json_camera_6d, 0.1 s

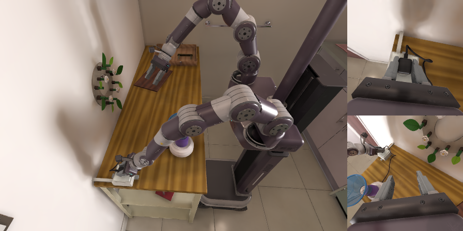R -118 -192 920, -52 82 23, -66 -56 50, 60. L -260 272 853, -69 45 57, 6 -74 66, 35. Base. Camera 897, -1 -66 -75
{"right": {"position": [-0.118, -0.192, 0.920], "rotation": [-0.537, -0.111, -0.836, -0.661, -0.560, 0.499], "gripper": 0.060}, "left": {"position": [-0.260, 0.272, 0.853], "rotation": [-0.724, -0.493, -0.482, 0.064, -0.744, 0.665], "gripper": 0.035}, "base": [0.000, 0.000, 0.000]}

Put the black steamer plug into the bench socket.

{"right": {"position": [-0.120, -0.192, 0.921], "rotation": [-0.538, -0.111, -0.836, -0.662, -0.559, 0.500], "gripper": 0.060}, "left": {"position": [-0.261, 0.276, 0.858], "rotation": [-0.727, -0.491, -0.481, 0.063, -0.745, 0.664], "gripper": 0.025}, "base": [0.000, 0.000, 0.000]}
